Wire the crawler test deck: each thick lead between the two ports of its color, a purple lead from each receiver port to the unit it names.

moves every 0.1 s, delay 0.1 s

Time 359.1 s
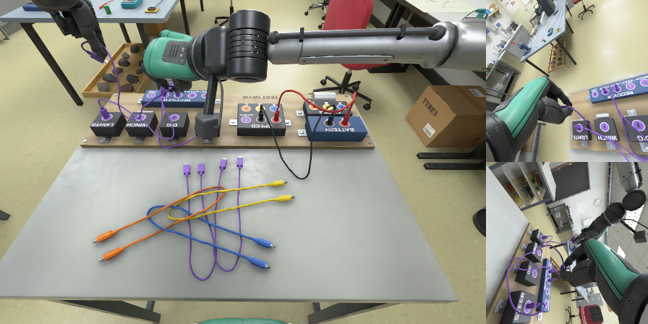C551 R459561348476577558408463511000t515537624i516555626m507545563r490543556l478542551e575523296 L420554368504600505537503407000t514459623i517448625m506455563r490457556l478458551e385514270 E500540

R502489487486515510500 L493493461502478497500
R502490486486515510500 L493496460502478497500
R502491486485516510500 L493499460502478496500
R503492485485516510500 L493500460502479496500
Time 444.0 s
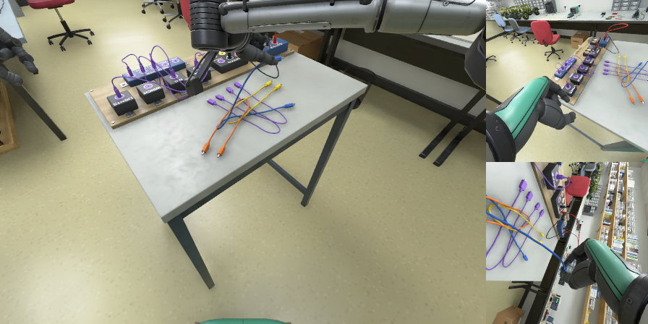C551 R508557372577555531462501592001t515535623i516558625m507545563r490543557l478542551e558516299 L399550342547588501501500400013t515473624i515434625m506457574r490460566l479461559e368532237 E500540

R491483496
R496492498
hold
hold
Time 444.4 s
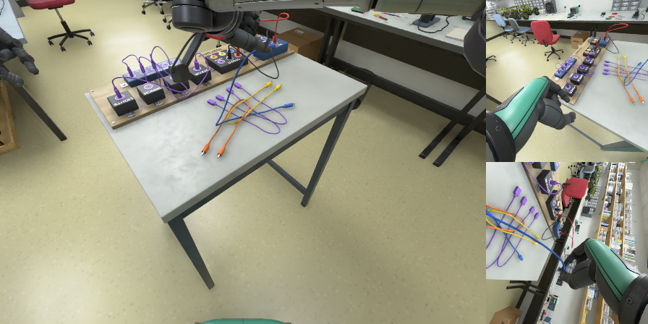C551 R504551371577554532461501592001t515535623i516558625m507545563r490543557l478542551e554513298 L399550342547588501501500400013t515473624i515434625m506457574r490460566l479461559e368533237 E500540

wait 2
R497494500501498500500
R493486500501497500500
R488476500501495499500
R485470501501494499500
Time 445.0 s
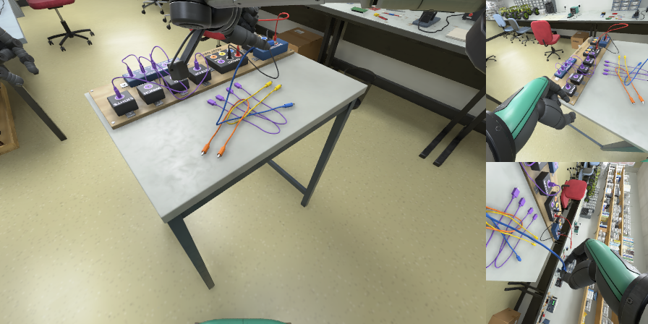C551 R503549371577554534459501591001t515535623i516558625m507545563r490543557l478542551e554512298 L399550342547588501501500400013t515473624i515434625m506457574r490460566l479461559e368532237 E500540

R482463501502492498500
R481459501502492498500e491483493
R481457501502491498500e491481492
R483456502503490497500
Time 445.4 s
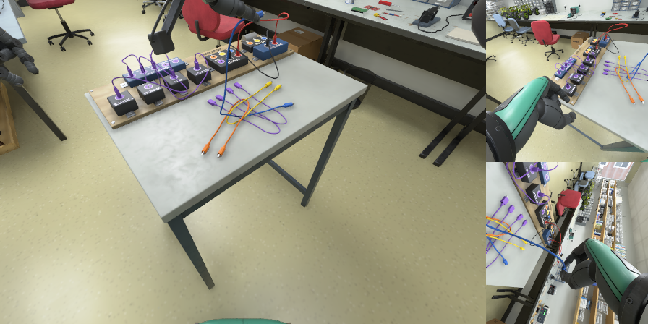C551 R496535372574552543450500587001t515535623i516558625m507545563r490543557l478542551e551506296 L399550342547588501501500400013t515473624i515434625m506457574r490460566l479461559e368532237 E500540

R484455501504488496500t500505499
R486458500504488496500t500506499i501494498
R488462501504489496500t500505499r500500499
R491467501503490496500
